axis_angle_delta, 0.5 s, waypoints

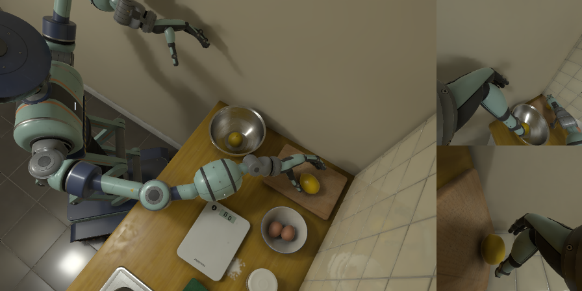R 881 -388 81, 61 -60 -53, 79 55 28, 88, tips 15 -6 125, 21 95 126, 4 99 125, -13 98 121. L 549 4 335, 38 -68 -63, -90 -43 -7, 96, tips 15 12 123, 21 -106 124, 4 -106 125, -13 -107 122. Camera 506 -653 1026, 9 42 -90, 98 -19 0

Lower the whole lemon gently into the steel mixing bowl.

right position: 1.0 -1.1 -4.0; rotation: -0.68 -0.68 -0.26 1.8; gripper: 7.1; thumb: 0.0 0.9 0.0; index: 0.0 -0.8 0.0; middle: 0.0 -1.0 0.0; ring: 0.0 -1.2 0.0
left position: 0.0 0.0 -0.1
